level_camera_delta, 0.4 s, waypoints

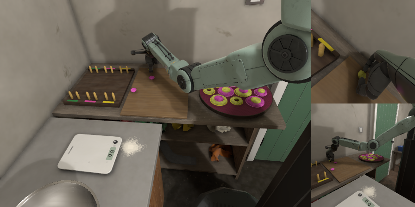R -78 623 1040, 0 100 0, 1 0 100, 14, tips 22 33 129, 23 78 131, 8 53 80, -13 49 72. Base. Camera 642, -5 66 75, 100 8 0

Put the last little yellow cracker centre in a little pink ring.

R501491499500500500486t500506498i501494497m500500497r500501497 B500500500
